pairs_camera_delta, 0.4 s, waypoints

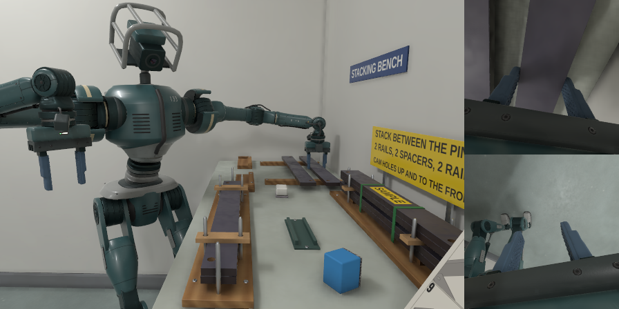R -363 58 661, 2 99 17, -69 13 -71, 56. L 406 58 1463, 0 99 17, 100 1 -5, 62. Base. Camera 335, -1 -99 -16

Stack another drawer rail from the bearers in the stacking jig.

L: position x=+0 y=+0 z=+0 grip=-10
